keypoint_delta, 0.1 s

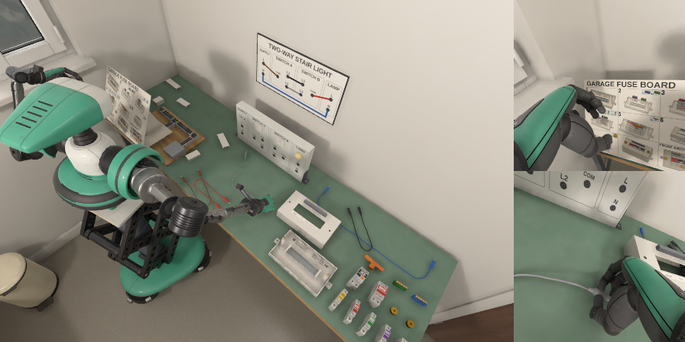R 45 1131 625, -12 98 18, 83 0 55, 0, tips 18 35 106, 19 55 108, 6 45 63, -10 43 56, -22 42 51. L -824 802 1076, 51 86 11, -12 20 -97, 35, tips 15 -21 124, 24 -72 126, 6 -71 126, -10 -40 66, -21 -39 59. Base. Camera 1146, 2 80 59, 100 -2 0

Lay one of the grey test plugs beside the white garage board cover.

R500515495503501501496501496t501510495i501491495m500499500r500499500l501500500 L500500500t500500500m500500500r500500500l500500500 B500500500
